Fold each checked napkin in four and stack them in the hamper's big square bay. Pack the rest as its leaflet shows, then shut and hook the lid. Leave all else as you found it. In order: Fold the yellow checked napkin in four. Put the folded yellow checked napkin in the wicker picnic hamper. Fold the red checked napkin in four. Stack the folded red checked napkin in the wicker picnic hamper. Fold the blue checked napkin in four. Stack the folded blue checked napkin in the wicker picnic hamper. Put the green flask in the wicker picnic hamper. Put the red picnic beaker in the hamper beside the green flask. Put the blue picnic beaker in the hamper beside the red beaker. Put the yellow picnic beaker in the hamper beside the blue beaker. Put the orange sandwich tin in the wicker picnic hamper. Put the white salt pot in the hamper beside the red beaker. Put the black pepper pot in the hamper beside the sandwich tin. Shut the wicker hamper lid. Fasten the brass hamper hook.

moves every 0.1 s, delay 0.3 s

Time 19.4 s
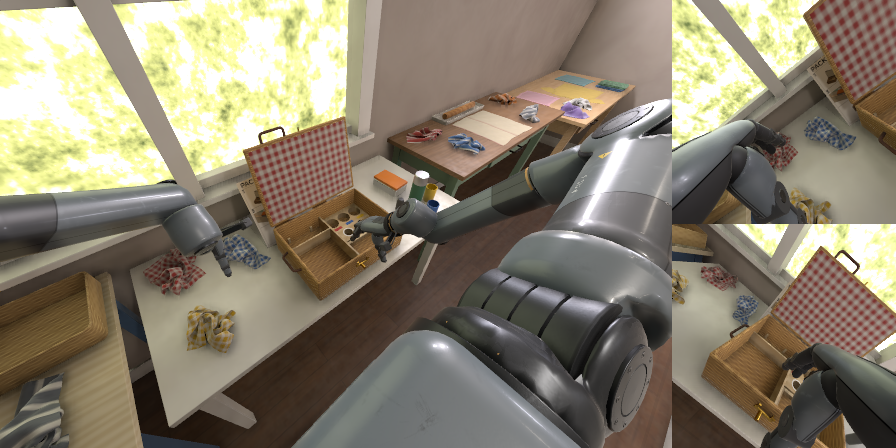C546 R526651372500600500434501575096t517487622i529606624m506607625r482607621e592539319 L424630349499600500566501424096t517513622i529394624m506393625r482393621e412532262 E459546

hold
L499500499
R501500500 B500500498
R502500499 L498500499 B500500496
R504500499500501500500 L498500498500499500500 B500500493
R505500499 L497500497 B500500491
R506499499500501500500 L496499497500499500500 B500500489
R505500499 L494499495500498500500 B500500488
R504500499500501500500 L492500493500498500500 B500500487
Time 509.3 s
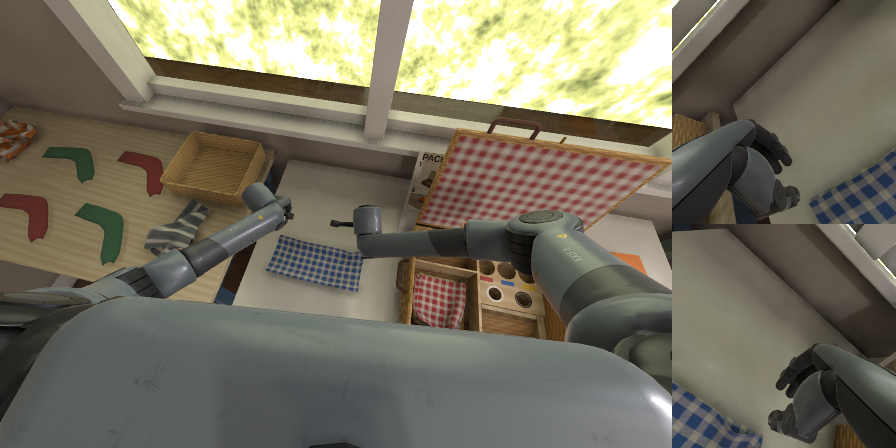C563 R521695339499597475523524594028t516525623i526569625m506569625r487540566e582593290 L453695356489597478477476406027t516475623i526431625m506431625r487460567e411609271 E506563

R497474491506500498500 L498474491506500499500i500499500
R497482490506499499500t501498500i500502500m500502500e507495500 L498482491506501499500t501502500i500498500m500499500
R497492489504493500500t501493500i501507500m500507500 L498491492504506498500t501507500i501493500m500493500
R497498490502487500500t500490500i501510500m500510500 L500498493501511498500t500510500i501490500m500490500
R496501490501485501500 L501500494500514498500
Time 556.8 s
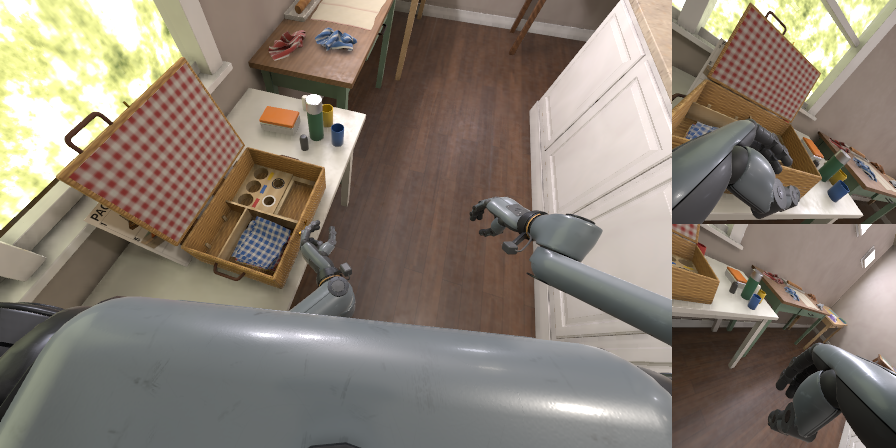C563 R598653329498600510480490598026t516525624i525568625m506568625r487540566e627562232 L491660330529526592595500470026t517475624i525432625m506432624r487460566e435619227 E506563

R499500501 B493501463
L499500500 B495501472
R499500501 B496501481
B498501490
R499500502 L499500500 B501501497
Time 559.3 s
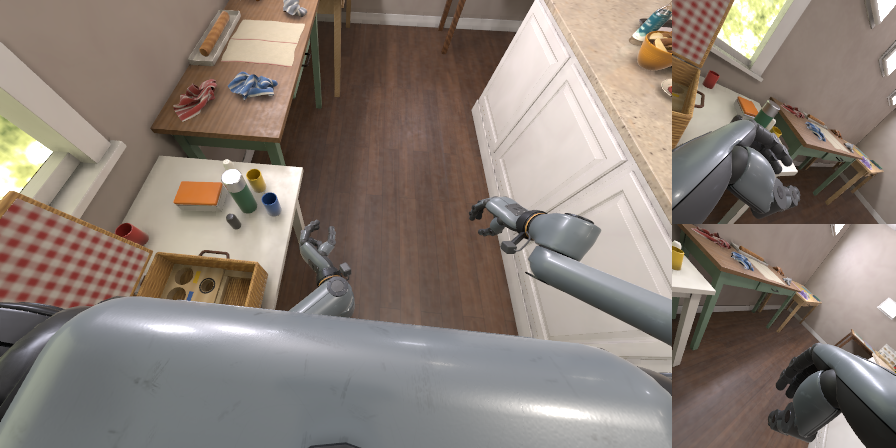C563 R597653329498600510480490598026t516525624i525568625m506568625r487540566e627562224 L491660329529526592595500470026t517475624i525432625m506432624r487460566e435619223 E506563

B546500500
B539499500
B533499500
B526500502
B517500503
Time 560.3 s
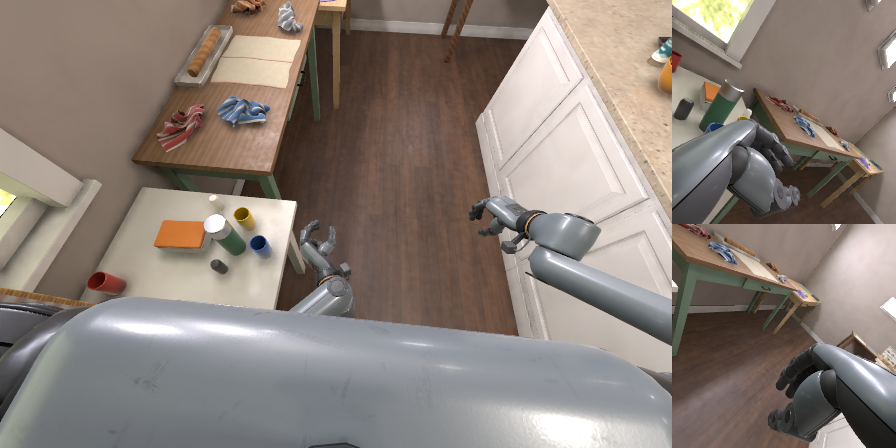C563 R597653329498600509480490598026t516525624i525568625m506568625r487540566e627562227 L491660329529527592595500470026t517475624i525432625m506432624r487460566e435619226 E506563

R499501504 B507500547
B508500555
R498500502 B508500562
B509500568
L498499498 B510500574
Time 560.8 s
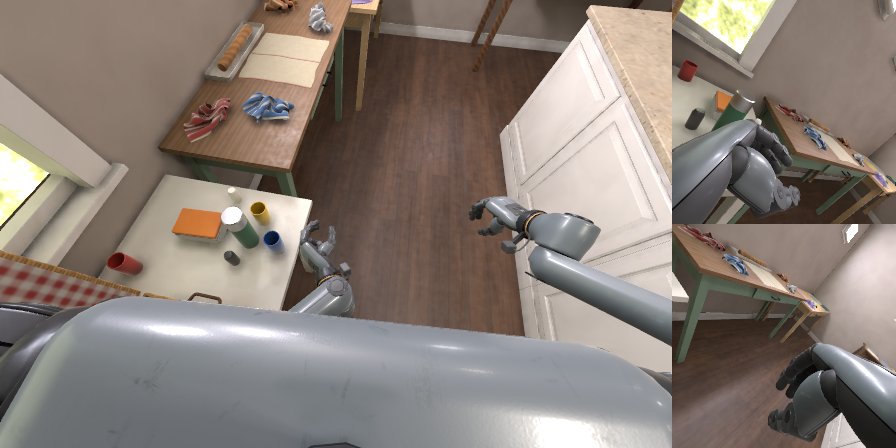C563 R597653329498599510480490598026t516525624i525568625m506568625r487540566e627562225 L491660330529526592595500470026t517475624i525432625m506432624r487460566e435619228 E506563

B511500577
B511500578
B510500577
B510500575
L500500498500499500500 B510500569
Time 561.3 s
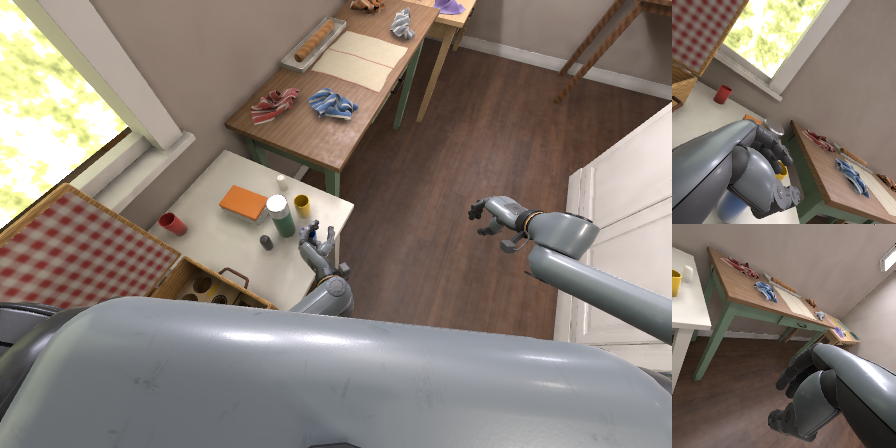C563 R597653330498600510480490598026t516525624i525568625m506568625r487540566e627563224 L491659330529526592595500470026t517475624i525432625m506432624r487460566e435619229 E506563

B509500562
B507500554
B506500545
R501500499 L501499500 B505500533
B503500521
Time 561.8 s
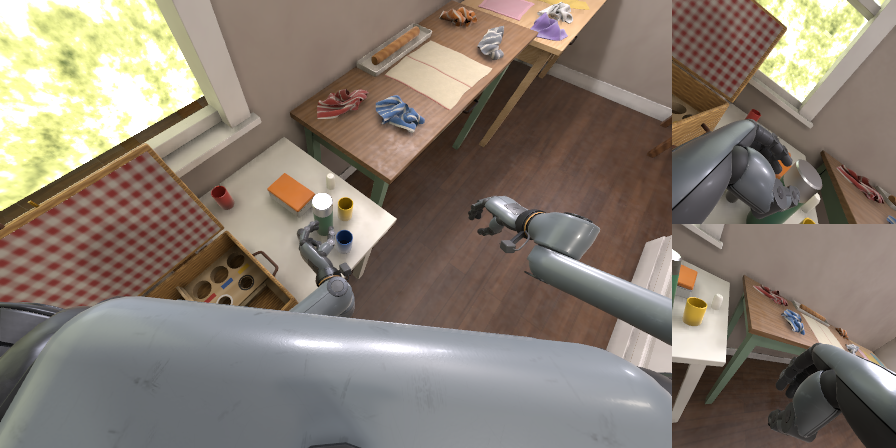C563 R597653329498600510480490598026t516525624i525568625m506568625r487540566e627562225 L491660329528527592596500471026t517475624i525432625m506432624r487460566e436619228 E506563

L500499499500501500500 B501500509
R501499498 L501500499
L501500499
hold
hold
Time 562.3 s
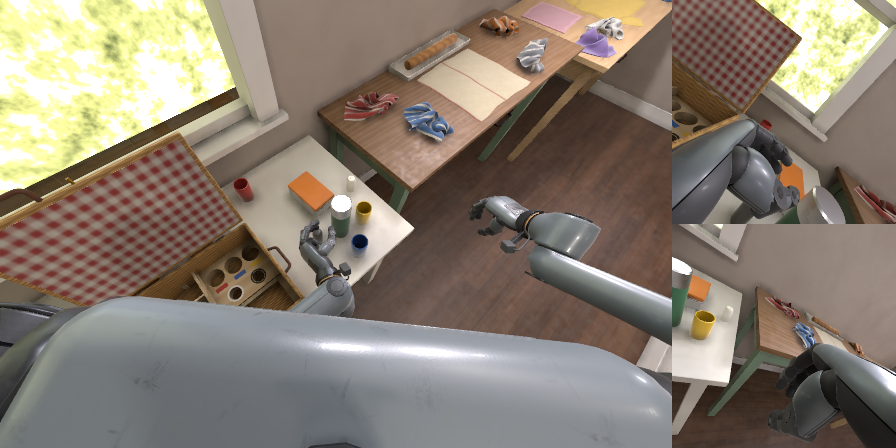C563 R597653329498600509481490598026t516525624i525568625m506568625r487540566e627562228 L491660329529527592595500470026t517475624i525432625m506432624r487460566e435619227 E506563

hold
hold
hold
hold
Lt500503500i500496501m500499500
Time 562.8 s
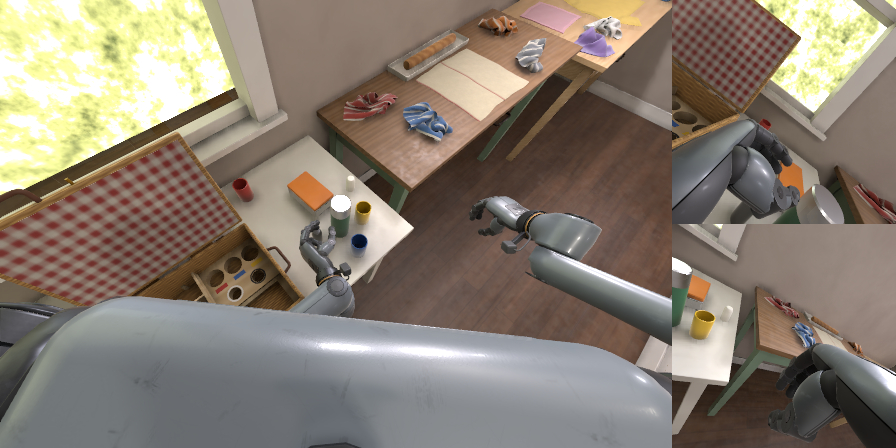C563 R597653329498600510481490598026t516525624i525568625m506568625r487540566e627562228 L491660330529527592595500470026t517475624i525432625m506432624r487460566e435619227 E506563

Lt500513502i501485503m500491502r500502510
Lt500526501i502474501m500479502r500493535
Lt501530499i503472499m500472502r498467551
Lt500526496i502477496m500472498r495440542
Lm500481498r496446520
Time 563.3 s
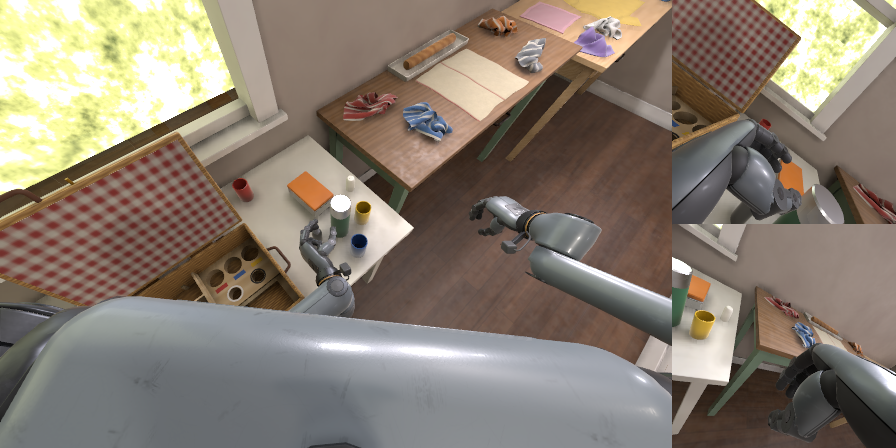C563 R597653329498600510481490598026t516525624i525568625m506568625r487540566e627562228 L491660330529527592595500470041t517482625i526422627m506426626r487461573e435619227 E506563

Lt500507498m500490498r497466503
Lr499484498
hold
hold
hold
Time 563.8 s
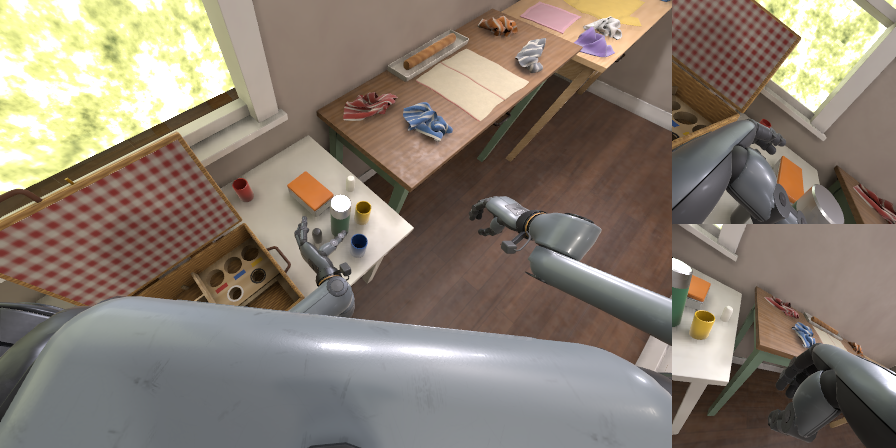C563 R597653329498600510481490598026t516525624i525568625m506568625r487540566e627562228 L491660330529527592595500470096t517513622i529394624m506394625r483399622e435619227 E506563

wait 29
L504508502502500499500
L508516505504501499500
L509518507505501499500
L509518507505501498500
L510518508505501498500
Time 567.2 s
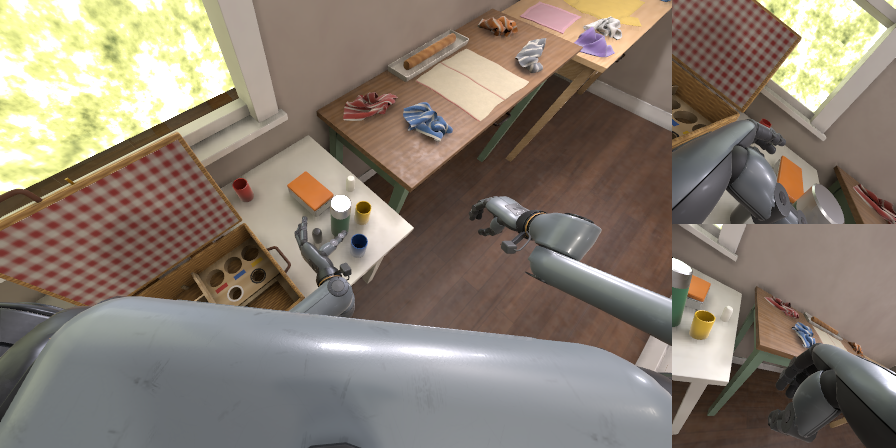C563 R597653329498600510480490598026t516525624i525568625m506568625r487540566e627562228 L492661330529525592595500470096t517513622i529394623m506393625r482393621e436619228 E506563

L509518509504501498500t500498501i500502501m500502500r500502500
L508518512504501499500
L507518514504500499500m500502500r500502500
L506515517504500498500
L505513518503500498500t500497501i500502501m500502500r500502500
